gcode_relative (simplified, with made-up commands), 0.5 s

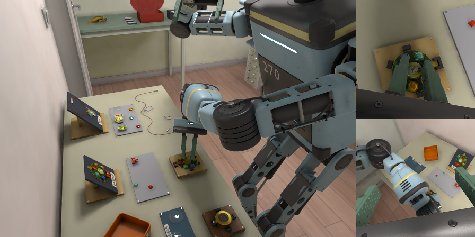R 350 -124 1253, 43 73 -53, 85 -52 -2, 110. L 411 12 845, 27 57 -77, 91 -42 1, 21. Camera 625 614 1429, -24 -79 -56, -96 29 0

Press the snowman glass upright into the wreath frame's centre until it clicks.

T2 G91 G1 X1.3 Y0.0 Z-9.9 A0.0 B0.0 C0.0 S0.4
